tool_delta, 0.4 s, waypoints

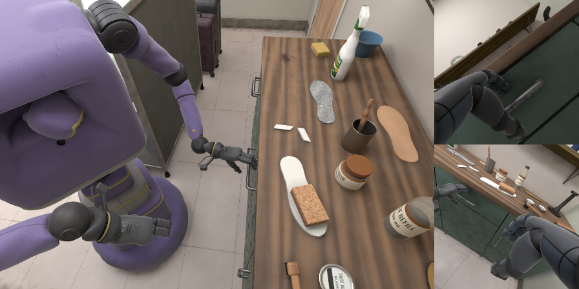R -184 597 186, 4 98 20, 99 -1 -13, 55, tips 17 5 105, 26 75 106, 7 75 106. L 92 763 462, 70 66 -27, -63 75 19, 73, tips 17 5 105, 26 -83 106, 7 -83 106. Camera 834, -2 80 60, 100 3 0

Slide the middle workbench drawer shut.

R500504502500500500501t500499500i500500500m500500500 L497500502498500498508t500500500i500497500m500480497
